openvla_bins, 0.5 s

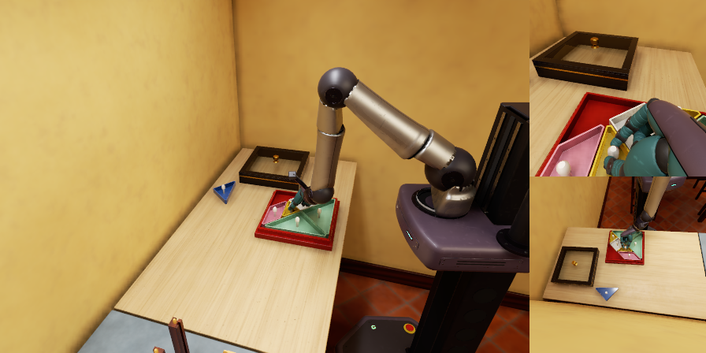R 103 109 1285, -50 61 61, 36 -50 79, 4, tips 15 33 124, 16 59 126, 6 44 65, -10 42 58, -22 41 52. Base. Camera 834, -2 -85 -52

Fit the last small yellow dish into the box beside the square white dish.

128 128 128 128 128 128 46 127 115 128 126 143 129 128 127 131 128 126 130 128 127 130 128 128 128
